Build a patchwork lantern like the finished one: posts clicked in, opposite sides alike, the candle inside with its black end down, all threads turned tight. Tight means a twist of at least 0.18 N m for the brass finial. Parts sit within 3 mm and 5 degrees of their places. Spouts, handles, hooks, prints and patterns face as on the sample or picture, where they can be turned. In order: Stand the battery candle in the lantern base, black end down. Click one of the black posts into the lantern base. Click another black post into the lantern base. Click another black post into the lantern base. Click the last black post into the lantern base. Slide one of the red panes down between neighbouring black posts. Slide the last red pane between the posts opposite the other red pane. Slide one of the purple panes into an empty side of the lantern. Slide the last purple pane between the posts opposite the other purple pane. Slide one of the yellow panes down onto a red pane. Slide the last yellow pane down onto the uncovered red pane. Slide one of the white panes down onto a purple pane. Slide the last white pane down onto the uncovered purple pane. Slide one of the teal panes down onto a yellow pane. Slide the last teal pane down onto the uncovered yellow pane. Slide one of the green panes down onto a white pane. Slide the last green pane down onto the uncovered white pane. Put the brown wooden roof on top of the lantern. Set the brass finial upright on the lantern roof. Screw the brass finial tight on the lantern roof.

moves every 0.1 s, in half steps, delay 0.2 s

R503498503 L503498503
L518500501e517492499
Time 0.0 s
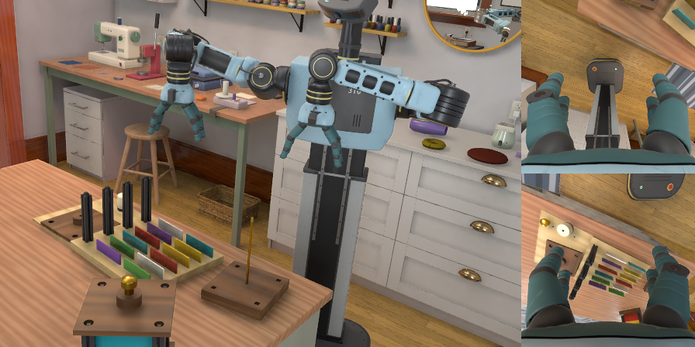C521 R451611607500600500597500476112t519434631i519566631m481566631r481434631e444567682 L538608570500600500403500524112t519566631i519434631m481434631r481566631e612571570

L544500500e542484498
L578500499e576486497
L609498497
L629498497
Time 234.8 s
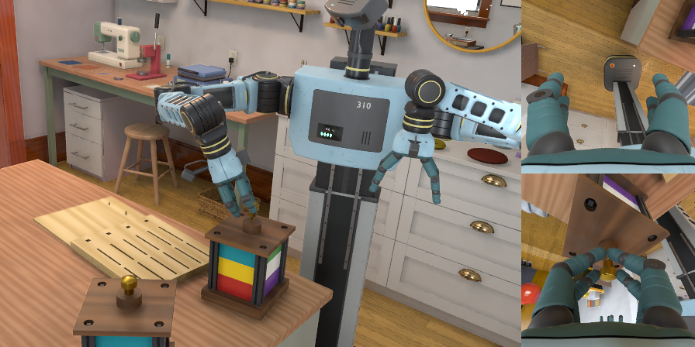C521 R499623521544590502494500600000t519492627i519503625m481518630r481482631e451588591 L584608527500600500404500529112t519566631i519434631m481434631r481566631e657574536

Rt500492503i500510504m500496499r500504499
Rt500492503i500511504m500497499r500503499
Ri500509503
Rt500504498i500495498m500486495r500514495
Rt500513494i500482491m500475489r500524489
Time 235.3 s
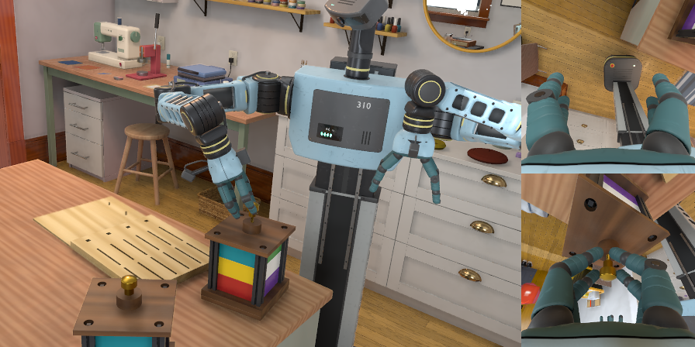C521 R499623521544590502494500600009t519485630i519511629m481519631r481480631e451588591 L584608527500600500404500529112t519566631i519434631m481434631r481566631e657574536

Rt500516492i500478488m500472486r500528486
Rt500511495i500484491m500473487
Rt500506497i500491495m500476489r500524489
Rt500499501i500500501m500486495r500514495
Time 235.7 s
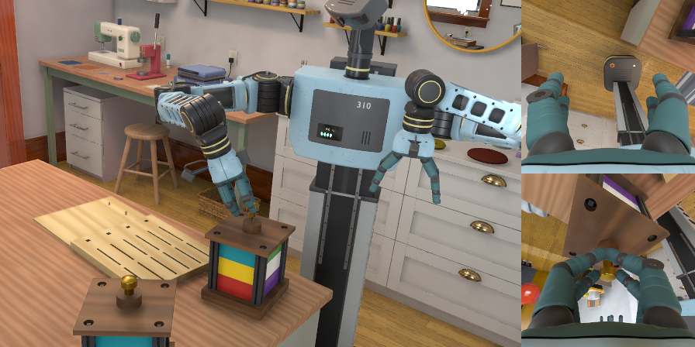C521 R499623521544590502494500600000t519492627i519504625m481518630r481481630e451588591 L584608527500600500404500529112t519566631i519434631m481434631r481566631e657574536

Rt500492503i500510504m500496499r500504499
Rt500492503i500511504m500497499r500503499
Rt500495502i500508503m500495499r500505499
Rt500506498i500493497m500484494r500516494
Rt500514494i500480490m500474488r500526488
Rt500515493i500478488m500472486r500528487
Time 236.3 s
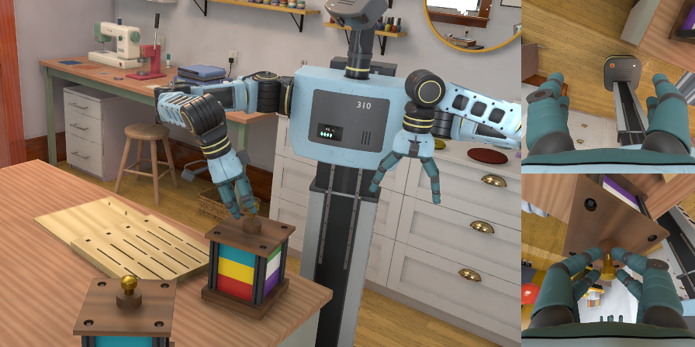C521 R499623521544590502494500600009t519486630i519511629m481518631r481481631e451588591 L584608527500600500404500529112t519566631i519434631m481434631r481566631e657574536

Ri500485492
Rt500504498i500493496m500478490r500522491
Rt500498501i500502501m500488496r500512496
Rt500492503i500511504m500497499r500503499
Rt500492503
Rt500495502i500507503m500495499r500505499
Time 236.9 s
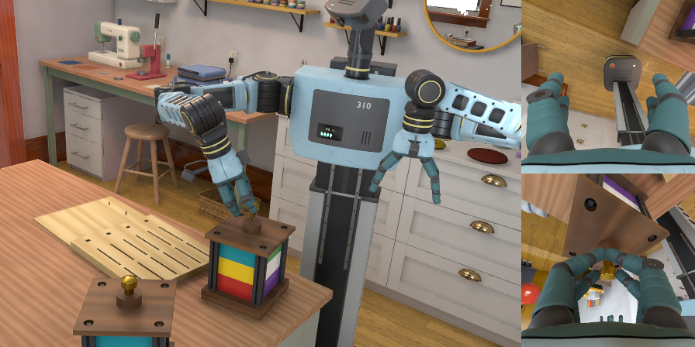C521 R499623521544590502494500600000t519490628i519506626m481518631r481481631e451588591 L584608527500600500404500529112t519566631i519434631m481434631r481566631e657574536

Rt500506498i500492497m500484494r500516494
Rt500515493i500480489m500474487r500526488
Rt500515493i500478488m500472486r500528487
Ri500486492m500474487r500527487
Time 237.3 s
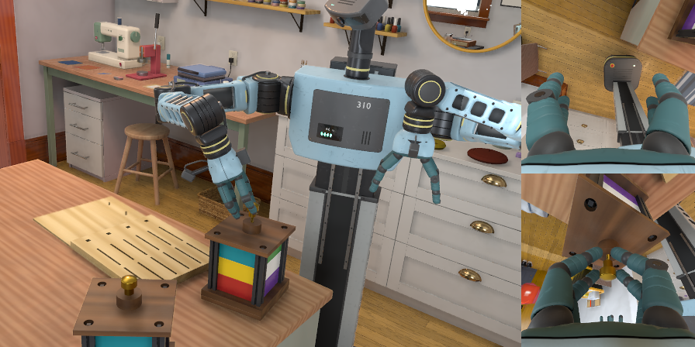C521 R499623521544590502494500600004t519488629i519509628m481518631r481481631e451588591 L584608527500600500404500529112t519566631i519434631m481434631r481566631e657574536

Rt500501500i500497499m500483493r500517493
Rt500495503i500507503m500493498r500507498
Rt500492503i500511504m500497499r500503499
hold
Rt500500499i500499500m500489497r500511497
Rt500510495i500485493m500479491r500522491
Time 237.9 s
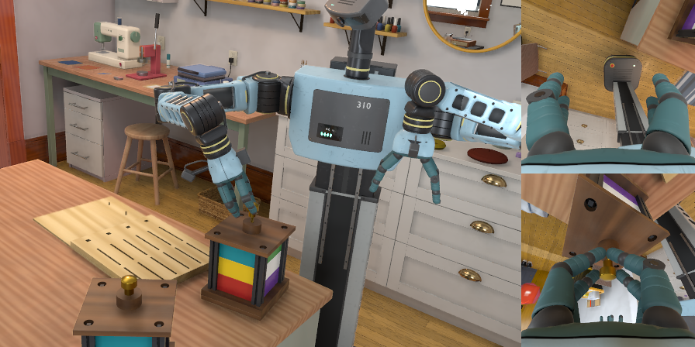C521 R499623521544590502494500600006t519487629i519510628m481519631r481480631e451588591 L584608527500600500404500529112t519566631i519434631m481434631r481566631e657574536

Rt500516493i500478488m500472486r500528487
Rt500512495i500482490
Rt500505498i500492496m500477490r500523490
Rt500498501i500501501m500487495r500513495
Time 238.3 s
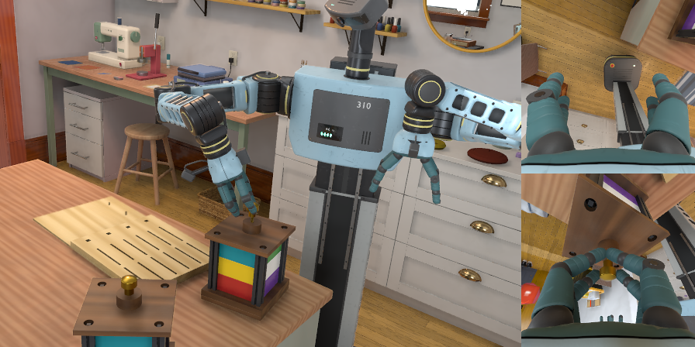C521 R499623521544590502494500600000t519492627i519503625m481518631r481481631e451588591 L584608527500600500404500529112t519566631i519434631m481434631r481566631e657574536

Rt500492503i500511504m500497499r500503499
Rt500492503
Rt500495502i500508503
Rt500505498i500493497m500485494r500515494
Rt500514494i500480490m500475489r500525489
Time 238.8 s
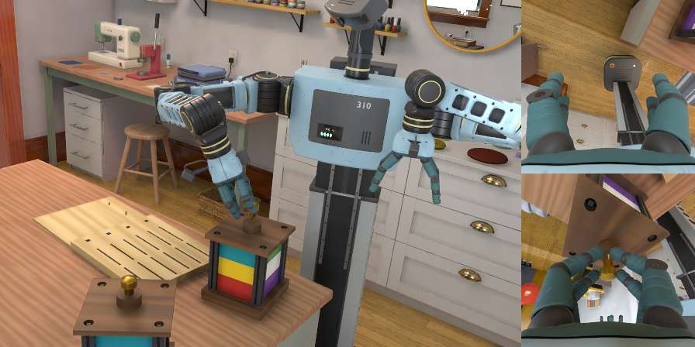C521 R499623521544590502494500600011t519485630i519512629m481519631r481480631e451588591 L584608527500600500404500529112t519566631i519434631m481434631r481566631e657574536

Rt500515493i500478488m500472487r500528487
Rt500510495i500485492
R503500504t500502500i500496499m500482493r500518493
R504500505499500506500t500495503i500506503m500492498r500508498
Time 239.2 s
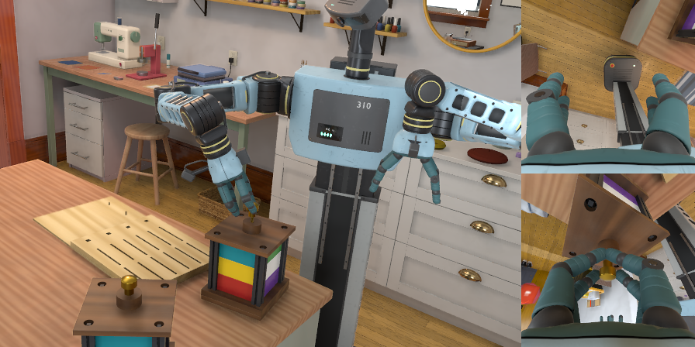C521 R499623521544590502494500600000t519492627i519503625m481517630r481481630e451588591 L584608527500600500404500529112t519566631i519434631m481434631r481566631e657574536

R504502505500500509500t500492503i500511504m500497499r500503499
R505506503500500509500
R503510502t500500499i500501500m500491497r500510497
R502512501t500510496i500487494m500480492r500521492
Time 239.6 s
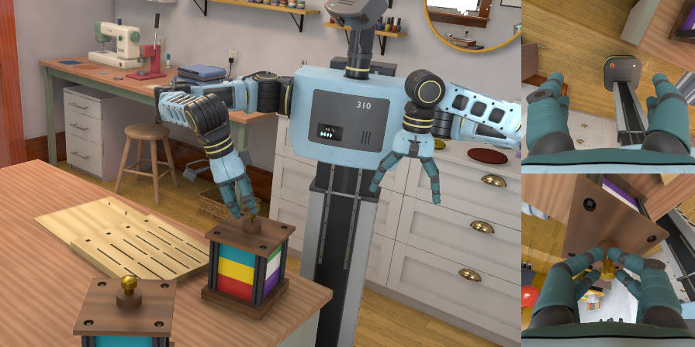C521 R499624521541591502494500600006t519487629i519509628m481518631r481480631e451587591 L584608527500600500404500529112t519566631i519434631m481434631r481566631e657574536

R501512503t500516493i500478488m500472486r500529487
R501510503i500481490
Rt500505498i500491496m500477490r500523490
R503498504t500498501i500501501m500487495r500513495
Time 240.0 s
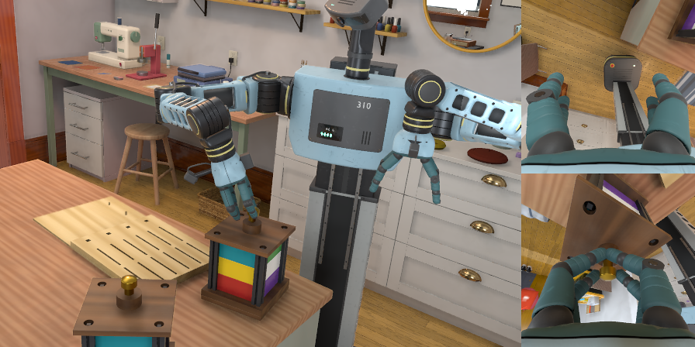C521 R499626521540592502494500600000t519492627i519503625m481517630r481482630e451588591 L584608527500600500404500529112t519566631i519434631m481434631r481566631e657574536

Rt500492503i500511504m500497499r500503499
Rt500492503
R503498502t500495502i500508503
hold
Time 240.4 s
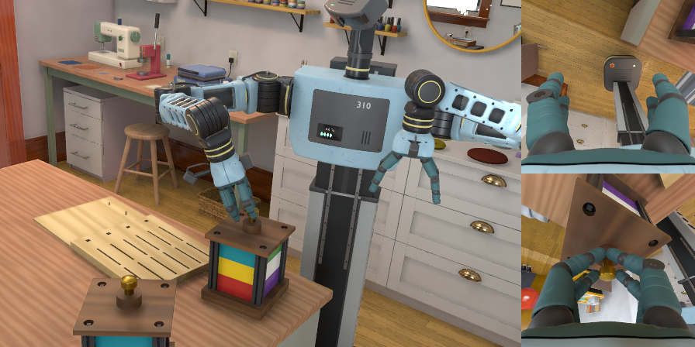C521 R499626521540592502494500600007t519486629i519510628m481518630r481480631e451588591 L584608527500600500404500529112t519566631i519434631m481434631r481566631e657575536

hold
Rt500506498i500491497m500487496r500514496
Rt500513494i500481491m500477490r500524490
Rt500516493i500477488m500473487r500529487
Rr500527487
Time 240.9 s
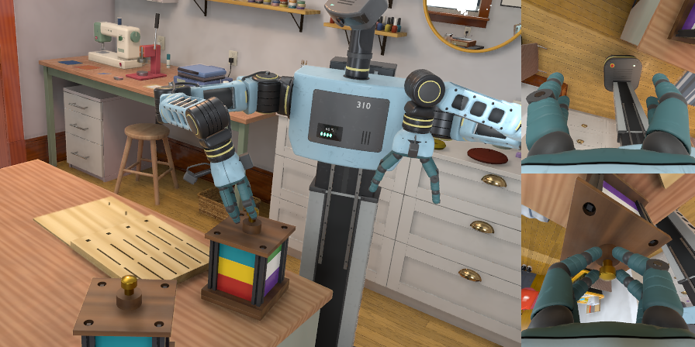C521 R499626521540592502494500600010t519486630i519512629m481518630r481480631e451588591 L584608527500600500404500529112t519566631i519434631m481434631r481566631e657574536

R503500504t500501499i500496497m500483492r500518492
Rt500488503i500513504m500498499r500503499
Rt500480504i500524505m500509501r500493501
Ri500524505m500510501r500492501
Ri500517503m500511501r500491501
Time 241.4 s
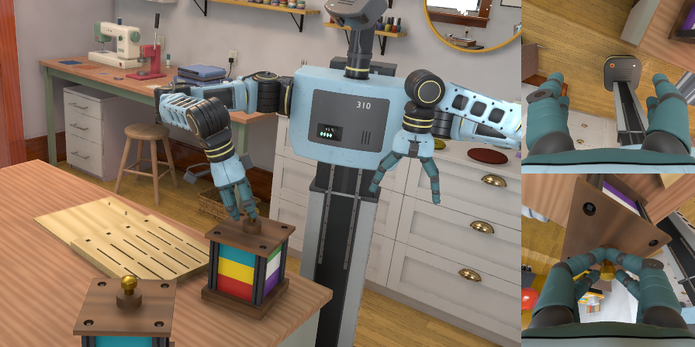C521 R499626521540592502494500600004t519487628i519507627m481518630r481480631e451588591 L584608527500600500404500529112t519566631i519434631m481434631r481566631e657574536

Rm500505500r500495500
Ri500503500r500498500
R503500502500500504500
R515494502499500518500t500501500i500499500m500499500r500501500
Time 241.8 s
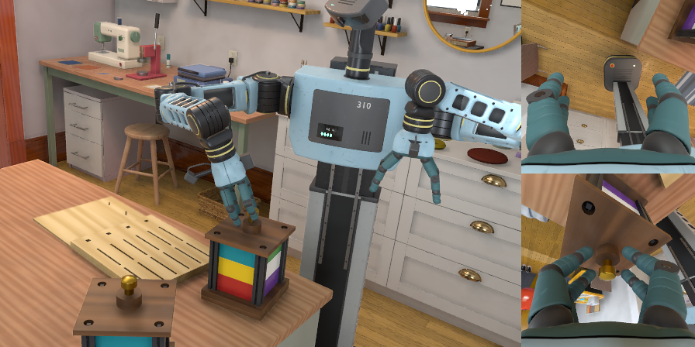C521 R499626521540592502494500600038t519473631i519527631m481528631r481472631e451588591 L584608527500600500404500529112t519566631i519434631m481434631r481566631e657574536

R529490502498500531500
R539488504497500542500
R544490504496500544500
R541492505496500544500
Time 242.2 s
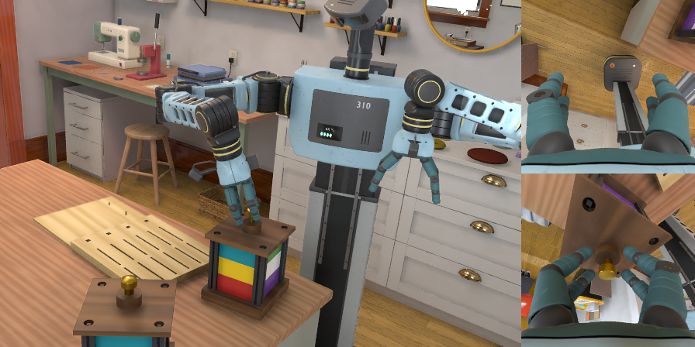C521 R502625521528596502494500600038t519473631i519527631m481527631r481473631e454585587 L584608527500600500404500529112t519566631i519434631m481434631r481566631e657574536

R535496503497500537500
R521496503498500524500
hold
hold
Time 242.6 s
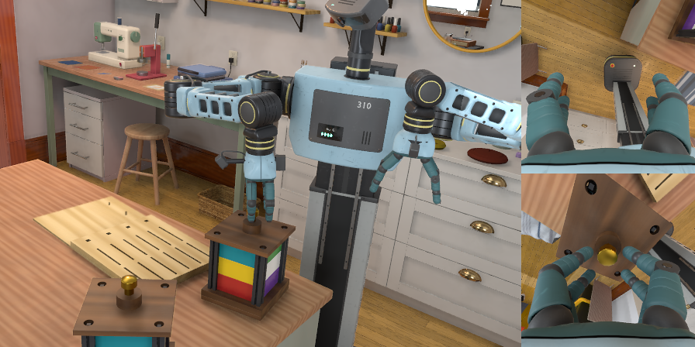C521 R508624521502600500494500600037t519473631i519527631m481527631r481473631e460581580 L585608527500600500404500529112t519566631i519434631m481434631r481566631e657574536

Rt500507500i500493500m500493500r500508500
Rt500512500i500488500m500488500r500512500
R501500503t500512500i500488500m500488500r500512500
Rt500503499i500495499m500495499r500506498
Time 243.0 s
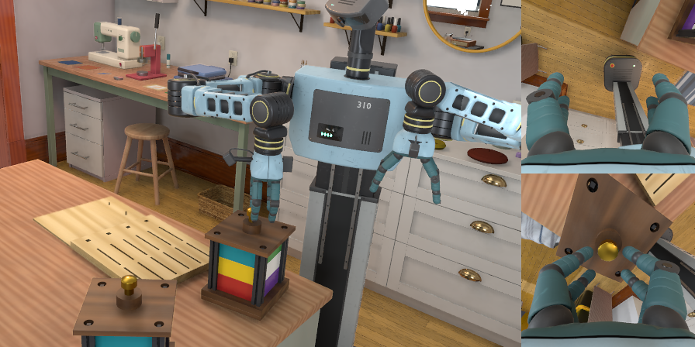C521 R509624521500600499494501600035t519474631i519526631m481526631r481474631e460580580 L584608527500600500404500529112t519566631i519434631m481434631r481566631e657574536

Rt500508496i500487494m500489495r500512494
Rt500515493i500476489m500481490r500520490
Rt500518492i500473486m500477488r500523488
Rt500519492i500472487m500482491
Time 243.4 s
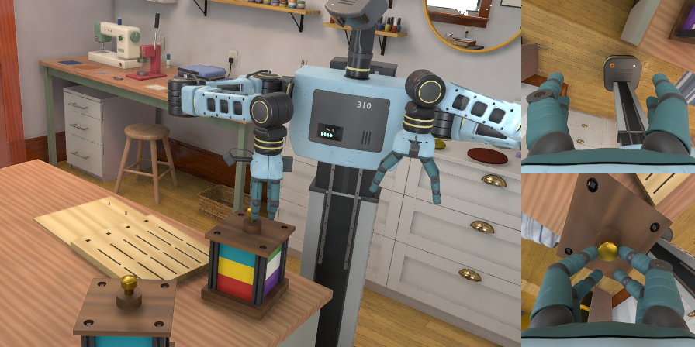C521 R509624521500600500494500600021t519481631i519519631m481513629r481488629e460580580 L584608527500600500404500529112t519566631i519434631m481434631r481566631e657575536

Rr500514493
Rm500486493
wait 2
R501498498500526500500
R499498493502558501500t500517493i500474487m500487493r500512493
R497498489502592501500t500517494i500474489m500488494r500512494
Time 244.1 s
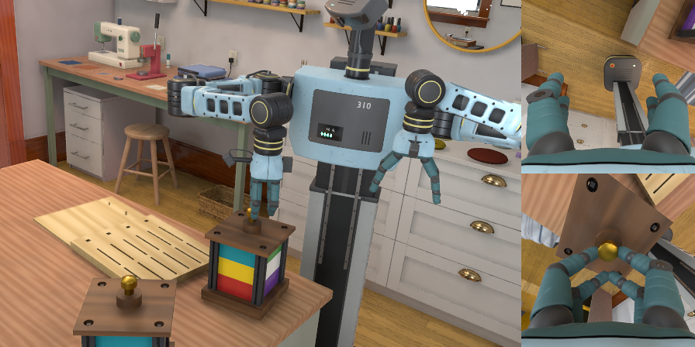C521 R509624521500600500495500600019t519482630i519518630m481506626r481495626e460580580 L584608527500600500404500529112t519566631i519434631m481434631r481566631e657574536

R494498485500614500500i500475489r500511494
R489498487499626502500t500516494m500489494
R486500488499632502500
R484500491500632500500m500489495r500510495
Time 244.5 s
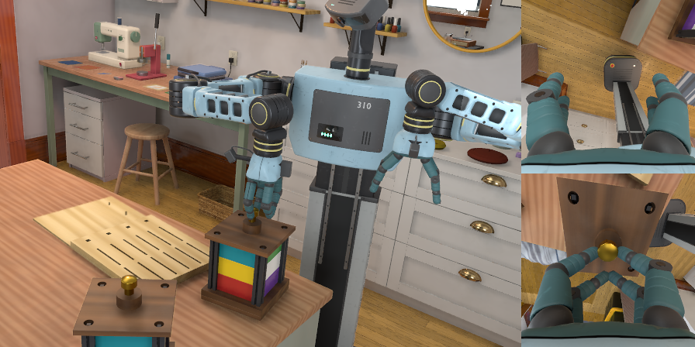C521 R508624519500600500542500591020t519482630i519518631m481506627r481495626e461580579 L584608527500600500404500529112t519566631i519434631m481434631r481566631e657574536

R481500496500632500500
R481500501500632500500i500477490e493496508
R481498505500630500500e494490506
R484498507500614500500
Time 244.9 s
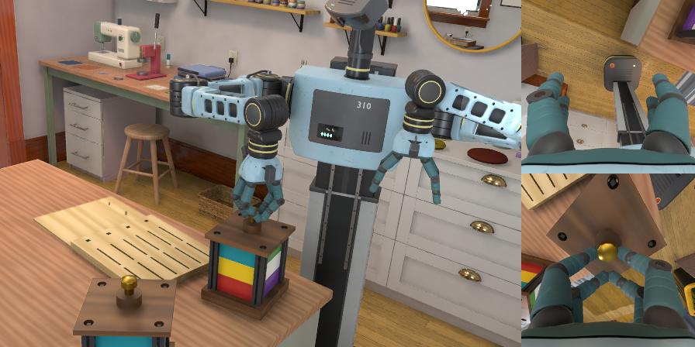C521 R505624516500600500598500521020t518482630i519518631m481506627r481495627e461580579 L584608527500600500404500529112t519566631i519434631m481434631r481566631e657574536

R488498509500592500500
R495500509500556500500
R501500507500526500500
hold
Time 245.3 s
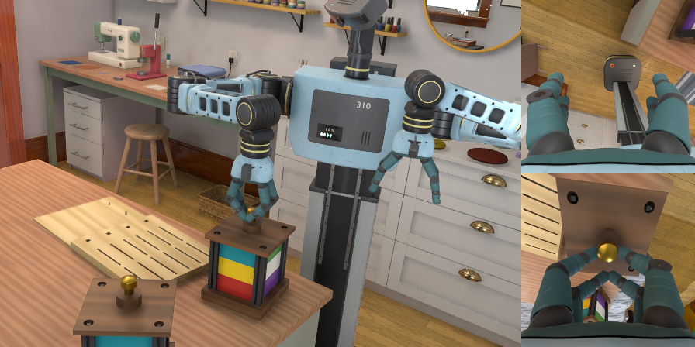C521 R501624517500600500590500456020t518482630i519518631m481506627r481495627e460579580 L584608527500600500404500529112t519566631i519434631m481434631r481566631e657574536

hold
hold
R503498504500500500500
hold
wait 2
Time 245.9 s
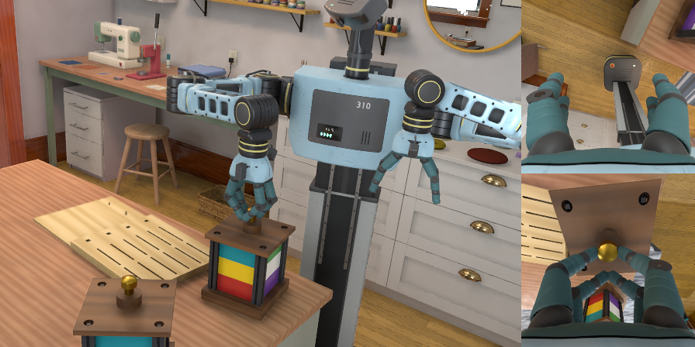C521 R501624517500600500586500449020t518482630i519518631m481506627r481495627e460579580 L584608527500600500404500529112t519566631i519434631m481434631r481566631e657574536

R501498503500500500500
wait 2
Rm500490495r500510495
Rm500491495r500509495
Ri500476489
hold
Rm500492494r500508494
Rt500513496i500481492m500494496r500506496
R503498504500502500500t500505499i500492498m500500499r500500499
R504500505500500500500t500499500i500501500m500504501r500496501
R507500504500478500500t500497500i500503500m500506501r500494501
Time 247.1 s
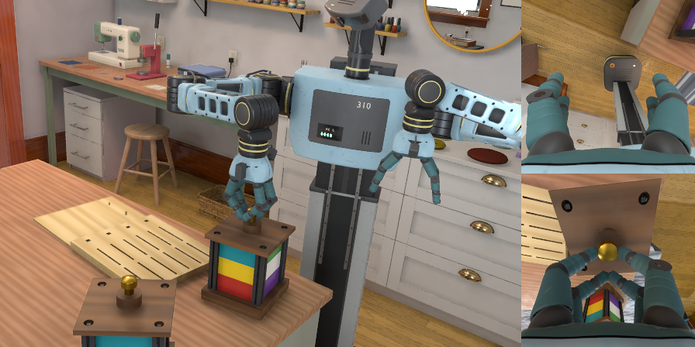C521 R501624517500600500586500449020t518481631i519518631m481507626r481494626e460579580 L584608527500600500404500529112t519566631i519434631m481434631r481566631e657574536

R512500502500448500500t500496500i500505500m500507501r500493501
R516500500500416500500t500494500i500506500m500513503r500487503
R519498499498392499500t500494500i500504500m500512503r500487503
R520498502498378499500t500498500m500511503r500489503
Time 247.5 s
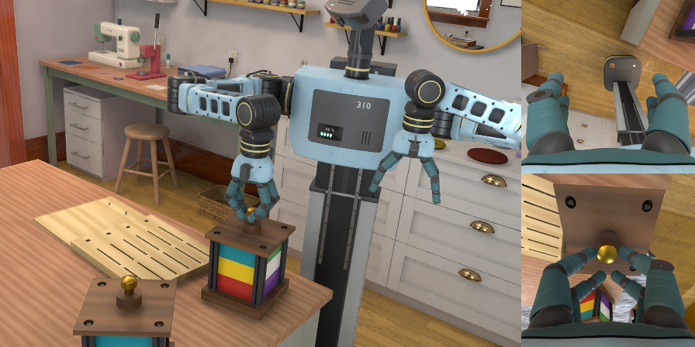C521 R503624517500600501597500474029t518477631i519522631m481514628r481487627e460579580 L584608527500600500404500529112t519566631i519434631m481434631r481566631e657574536

R519498506498372499500t500501500r500493502
R519500511499372502500
R517500514500372500500
R515500518500372500500
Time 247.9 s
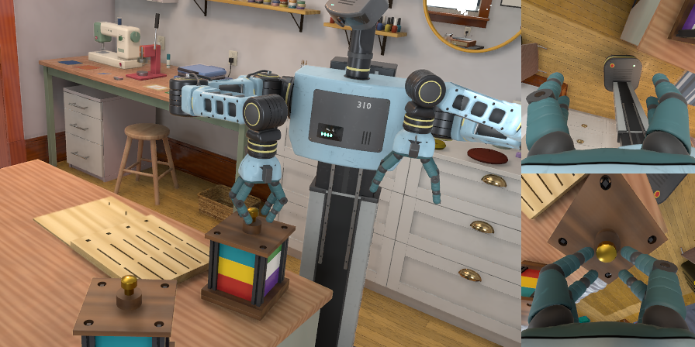C521 R506624517500600500587500549033t518475631i519524631m481524630r481476630e461580578 L584608527500600500404500529112t519566631i519434631m481434631r481566631e657574536

R512498520500372500500
R506498522500372500500
R503500523500372500500
R499500522500372500500
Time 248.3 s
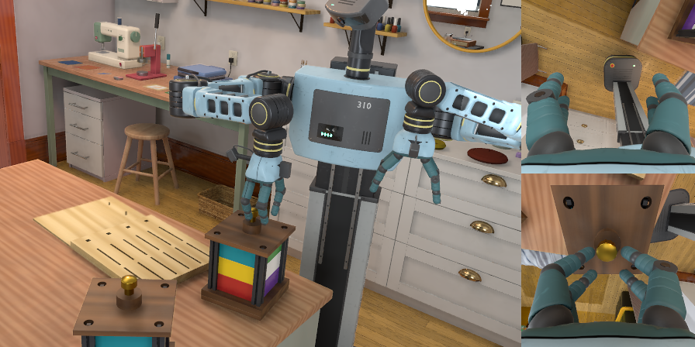C521 R509624520500600500525500597033t518476631i519524631m481525631r481476631e461581579 L584608527500600500404500529112t519566631i519434631m481434631r481566631e657574536

R496498523500372500500e489498512
R491498520500372500500
R487498518500372500500
R484500516500372500500
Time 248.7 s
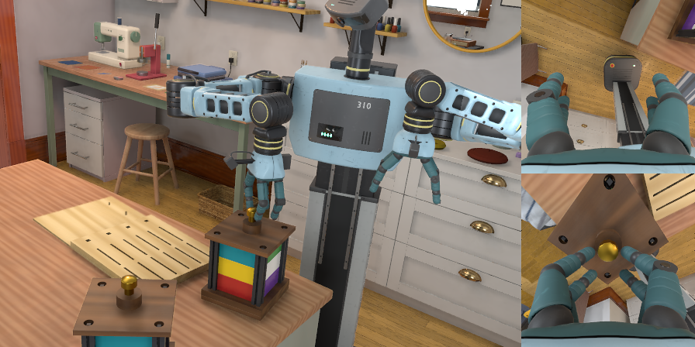C521 R508624524500600500447500585033t518476631i519524631m481525631r481476631e459581581 L584608527500600500404500529112t519566631i519434631m481434631r481566631e657575536

R483500514500372500500
R481498510500372500500
R481498505500372500500
R479500500500372500500
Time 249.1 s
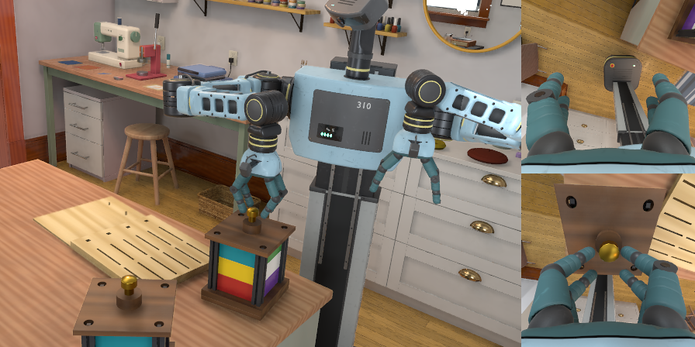C521 R506624526500600500405500530033t518476631i519524631m481525631r481476631e457582583 L584608527500600500404500529112t519566631i519434631m481434631r481566631e657575536

R481500496500372500500
R482500492500372500500
R484498488500372500500e500498500
R487498486500370500500e506492494
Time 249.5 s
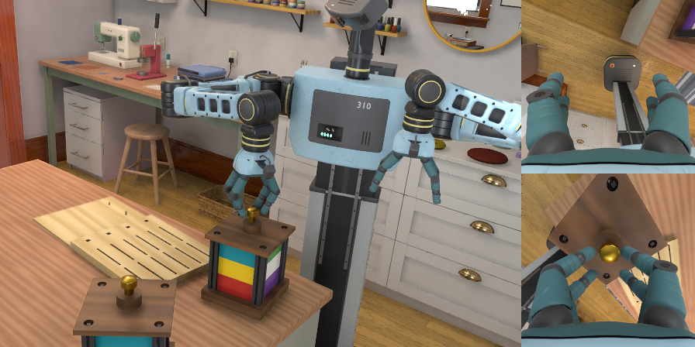C521 R502624525500600500417500444033t518476631i519524631m481525631r481476631e455583585 L584608527500600500404500529112t519566631i519434631m481434631r481566631e657575536

R490498485500370500500
R495498484499372502500
R498498483500374500500
R502500485500388500500
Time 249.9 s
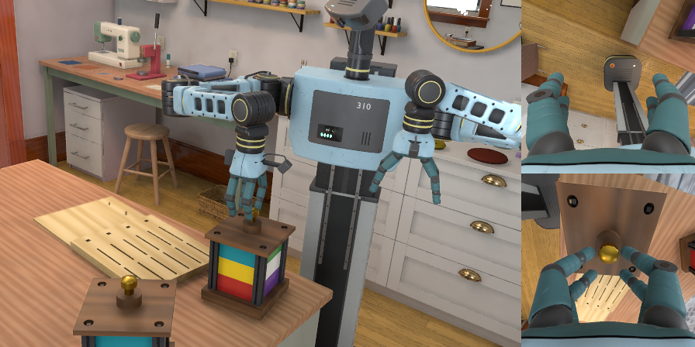C521 R499624522500600500483500401033t518476631i519524631m481525631r481476631e456582584 L584608527500600500404500529112t519566631i519434631m481434631r481566631e657575536

R502500488500408500500t500504500i500495500m500496500r500504500
R504500493498444499500i500497500r500503500
R503500499498478499500t500506499i500491498m500492498r500509498
R499500506500520500500t500505500i500495500m500496500r500504500
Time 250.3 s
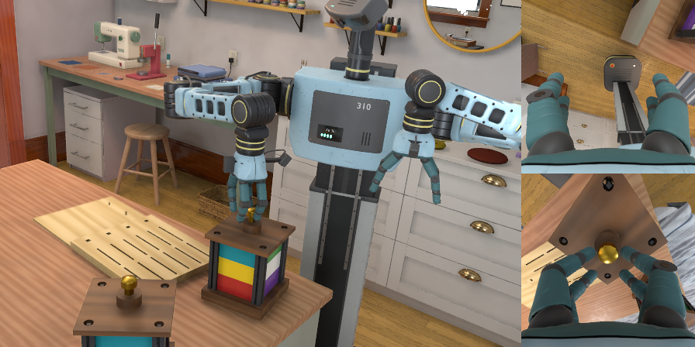C521 R500624519500600500539500408029t518477631i519523631m481523631r481477631e458582582 L584608527500600500404500529112t519566631i519434631m481434631r481566631e657575536

R498498512500554500500t500499500m500497500r500504500
R497498517500588500500i500502500m500498501r500502501
R500500521500610500500i500501500m500497501r500503501
R502500522500624500500m500497501r500503501
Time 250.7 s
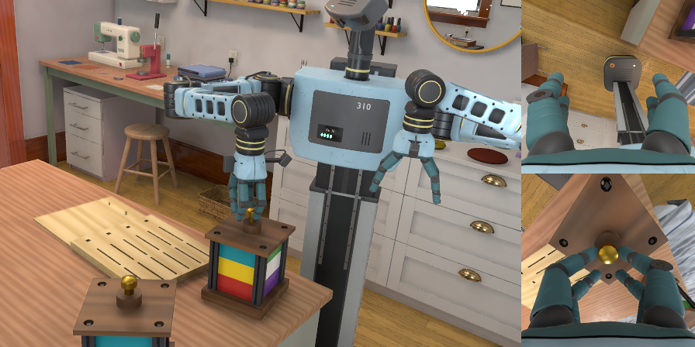C521 R500624520500600500517500401024t518479631i519520631m481518630r481483630e457583583 L584608527500600500404500529112t519566631i519434631m481434631r481566631e657575536

R505500524500628500500t500501500i500498500m500499500r500501500
R509498521500630500500t500507498i500488496m500491496r500509496
R513498519500630500500t500513496i500479492m500483492r500517492e500492500
R516498516500630500500t500515494i500474489m500479490r500521489
